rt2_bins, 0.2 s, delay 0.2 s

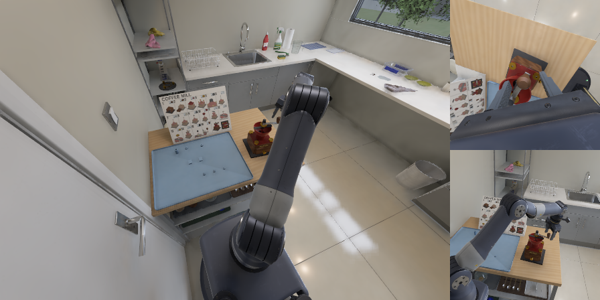R 519 -408 220, 16 10 -98, -84 -50 -19, 62. Base. Camera 13 123 748, 60 -24 -76, -38 -93 0

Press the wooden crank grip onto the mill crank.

0 128 128 125 160 79 124 111 128 128 128
